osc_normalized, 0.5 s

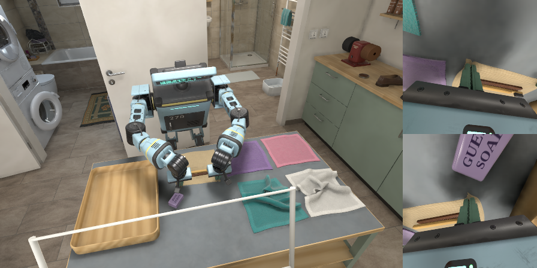R 591 -98 16, -33 0 -94, 0 -100 0, 2. L 595 93 16, -34 1 -94, -1 -100 0, 1. Base. Camera 1389 -112 910, -79 13 -60, 20 98 -4

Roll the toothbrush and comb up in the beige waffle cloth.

[0.000, -0.001, 0.051, -0.010, -0.017, 0.013, 1.00, -0.003, -0.003, 0.044, -0.006, -0.030, -0.001, 1.00, 0.000, 0.000, 0.000]
